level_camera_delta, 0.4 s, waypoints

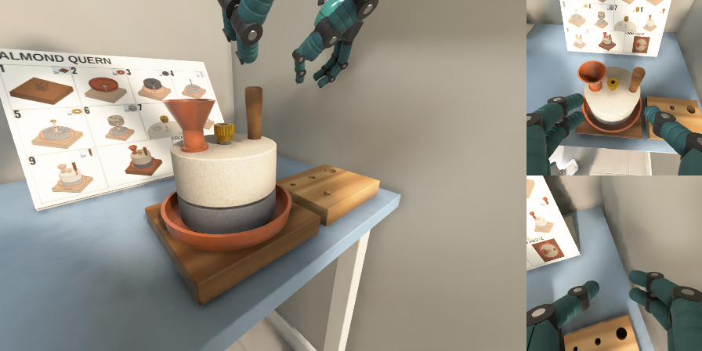R 103 -16 526, -27 78 56, 90 1 43, 34, tips 0 -26 146, 12 24 146, -12 25 147. L 18 -36 222, -50 68 54, 74 1 67, 69, tips 0 44 146, 12 -43 147, -12 -42 147. Base. Head 8 22. Camera 1005, 0 37 93, 100 0 0

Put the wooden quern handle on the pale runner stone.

done
